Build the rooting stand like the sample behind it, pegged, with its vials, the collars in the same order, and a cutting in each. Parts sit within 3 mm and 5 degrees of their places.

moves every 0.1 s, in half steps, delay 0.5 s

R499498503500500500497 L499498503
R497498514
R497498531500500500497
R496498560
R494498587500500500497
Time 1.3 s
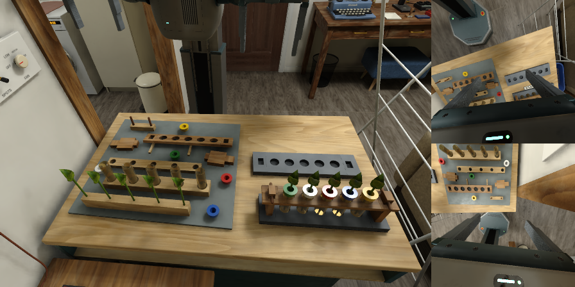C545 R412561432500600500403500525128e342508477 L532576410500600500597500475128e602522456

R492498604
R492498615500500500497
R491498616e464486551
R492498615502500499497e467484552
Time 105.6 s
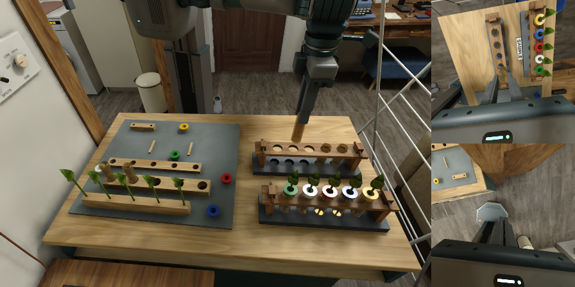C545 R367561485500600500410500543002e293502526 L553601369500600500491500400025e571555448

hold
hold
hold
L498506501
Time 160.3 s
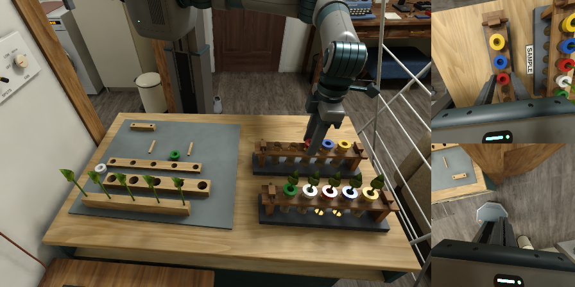C545 R367561485500600500410500543002e293502526 L562630370496600500491500400044e576558454

Re501496497 L363514503500492506500e479500470
Re500504496 L360516505500490506500
L360516507499492509500
L360516507499492509500
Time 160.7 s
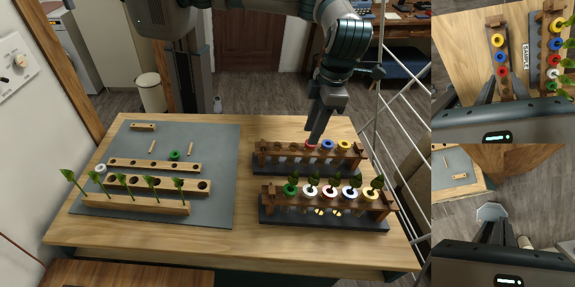C545 R367561485500600500410500543002e293502526 L559618370495600500492499400044e576557454

L361516504499492509500
L360516505499492509500e461506451
L360516505500492506500
L361516504500492506500
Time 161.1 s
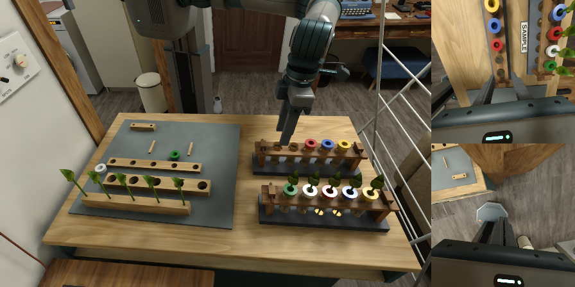C545 R367561485500600500410500543002e293502526 L538619370492600499496499400047e573557450

L361516504499490507500
L361518504499490509500
L361516504499492509500
L360516505499492509500e432512443
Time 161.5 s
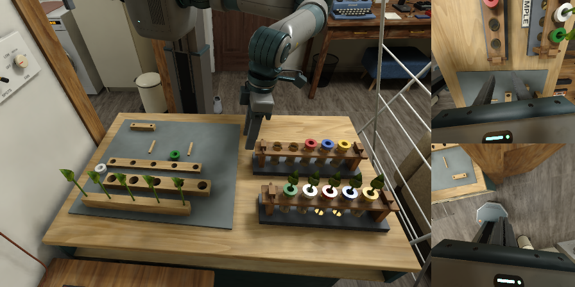C545 R367561485500600500410500543002e293502526 L511623370487599498502498400047e566559441

L360516505499492507500
L360516505499492507500
L361516504499492507500
L361516504499492509500
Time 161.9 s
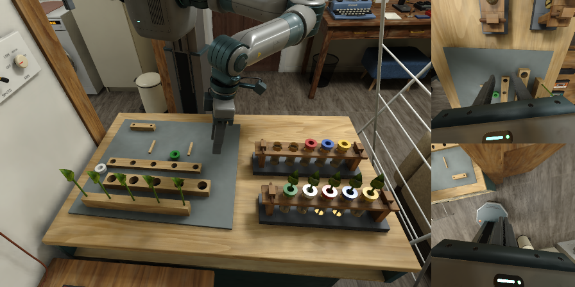C545 R367561485500600500410500543002e293502526 L491626370485599497507498400047e559561435

L361516504499490509500
L361516504499492507500e406518454
L361516504499492507500e400512454
L361516502499492507500
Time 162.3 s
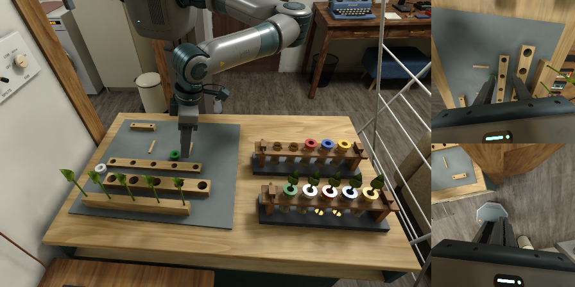C545 R367561485500600500410500543002e293502526 L467629370481598496512499401047e548563425

L361516504499492507500
L363514503499490507500
L368516504499492507500
L387512504499492507500
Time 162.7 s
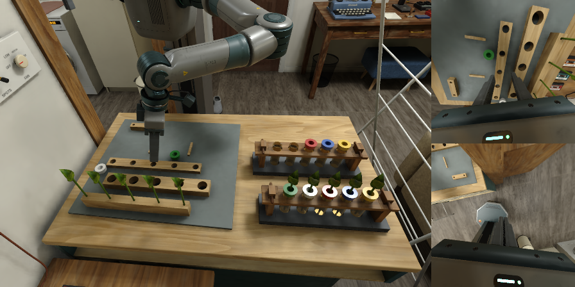C545 R367561485500600500410500543002e293502526 L444632370477597495517499401047e533567417

L413510503
L449504503
L477500503499498503500
hold
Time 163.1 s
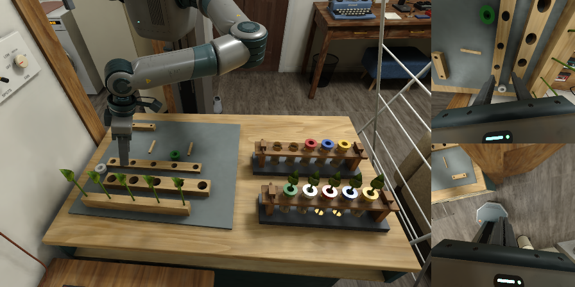C545 R367561485500600500410500543002e293502526 L421636370474596494522499402047e516569410

L501498502
hold
hold
hold
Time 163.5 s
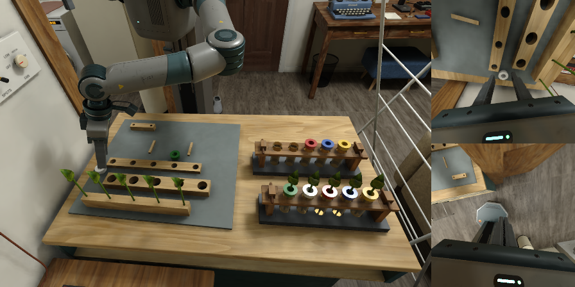C545 R367561485500600500410500543002e293502526 L404638370471595492525500403047e503572408

hold
L503498501
hold
hold
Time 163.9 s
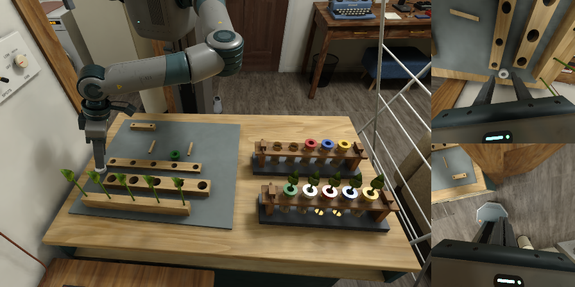C545 R367561485500600500410500543002e293502526 L403638370470595492526500403047e502572408

L500498500
hold
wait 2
L496512501
L492526501
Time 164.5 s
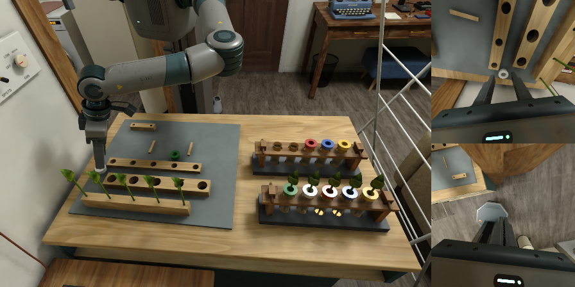C545 R367561485500600500410500543002e293502526 L403638370470595492526500403047e502572408

L487540501e478516500
L485544500
L487542499
L489536500500500500500
